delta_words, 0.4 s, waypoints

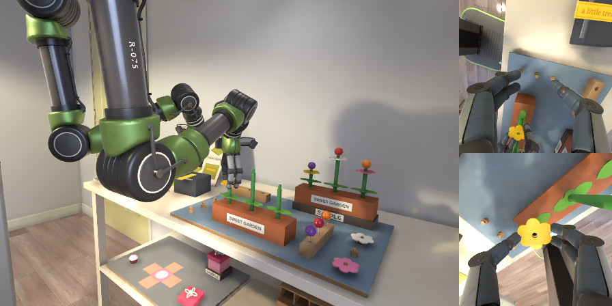R 5 213 772, 0 100 0, 32 0 -95, 46, tips 0 -32 146, 12 31 147, -12 31 147. L -117 189 882, -7 100 4, 51 0 86, 47, tips 0 33 145, 12 -31 147, -12 -32 147. Camera 1114, 0 16 99, 100 -3 0

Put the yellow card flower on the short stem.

R down 12 close 17t500504499i500497499m500496499 L right 0 open 1t500500500i500500500m500500500
